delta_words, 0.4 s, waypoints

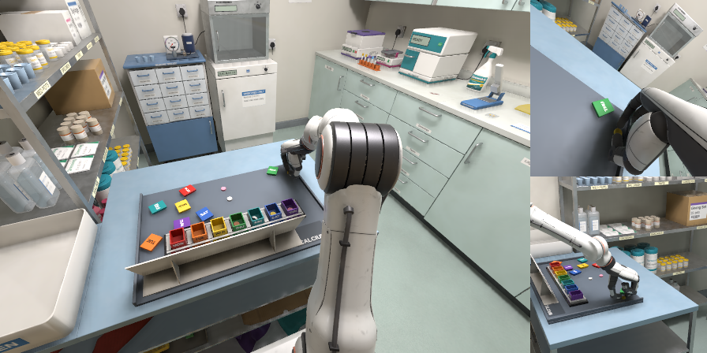R 103 610 763, 0 100 0, -34 0 94, 3, tips 24 48 155, 25 83 157, 9 62 95, -14 58 85, -30 58 77. Base. Camera 632, 0 64 77, 100 0 0

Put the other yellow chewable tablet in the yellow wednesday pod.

R left 63 up 14 near 71 tipaway 0 close 3t501503498i500497499m500500499r499502498l501500500 B500500500
